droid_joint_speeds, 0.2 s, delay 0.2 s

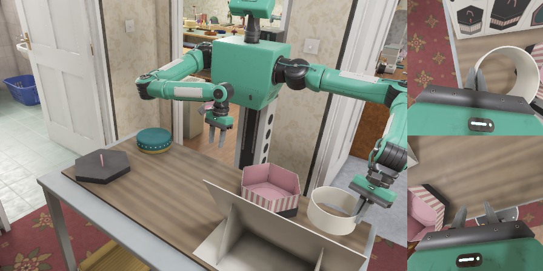R joints 79 6 -83 106 -108 99 107, 460 96 171, 14 1 -99, -16 -99 -4, 42. L joints 46 92 -58 91 -79 56 -24, 529 650 140, 39 -14 -91, -33 -94 0, 4. Torso joints 622. Base. Camera 1329 638 753, -72 -50 -48, -59 81 4

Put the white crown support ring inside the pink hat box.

[0.00, 0.00, 0.00, 0.00, 0.00, 0.00, 0.00, 0.62, 0.06, 0.06, 0.13, 0.35, -0.13, 0.13, 0.37, 1.00, 0.000, 0.000, 0.000, 0.00]
